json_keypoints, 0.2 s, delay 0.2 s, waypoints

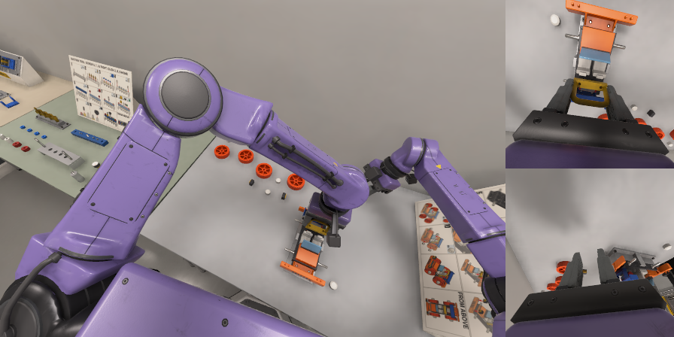R 557 -213 953, -16 39 -91, -92 -38 0, 30. L 384 -94 983, 0 0 -100, 12 99 0, 59. Base. Camera 122 23 1523, 59 19 -79, 30 -95 0
{"right": {"points": [576.9, -259.8, 1061.6, 580.3, -203.6, 952.8, 534.4, -222.7, 952.8]}, "left": {"points": [383.6, -93.6, 1102.6, 388.3, -54.5, 982.5, 378.9, -133.1, 982.6]}, "base": [0.0, 0.0, 0.000]}

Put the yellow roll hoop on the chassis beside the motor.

{"right": {"points": [576.5, -259.5, 1062.1, 580.7, -204.1, 952.9, 534.6, -222.6, 953.1]}, "left": {"points": [385.1, -94.2, 1073.4, 389.3, -59.6, 953.4, 381.0, -129.0, 953.5]}}
